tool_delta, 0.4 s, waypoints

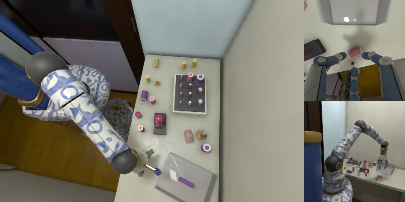R -117 711 -7, 4 100 -1, -82 3 -57, 45, tips 0 -31 147, 26 15 147, -27 15 147. Base. Camera 831, -10 93 36, 99 10 0

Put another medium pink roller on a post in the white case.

R507532564496496512501i500500500m500500500
